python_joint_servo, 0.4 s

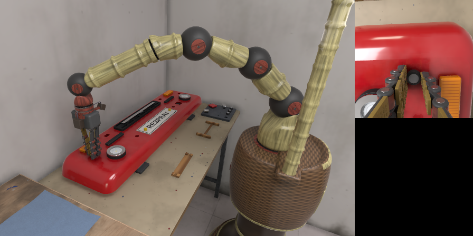R joints -32 46 17 53 0 65 -58, 685 415 921, -1 0 -100, 100 0 -1, 21. Torso joints 192. Base. Camera 69 958 1471, 37 -81 -46, -90 -43 3
arm.servo_j([-0.563, 0.807, 0.288, 0.917, 0.005, 1.137, -1.013])
arm.gripper.move(0.021)
torso.move(0.192)
base.move(0.000, 0.000, 0.000)

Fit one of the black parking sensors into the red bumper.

arm.servo_j([-0.563, 0.821, 0.292, 0.912, 0.005, 1.123, -1.012])
arm.gripper.move(0.000)
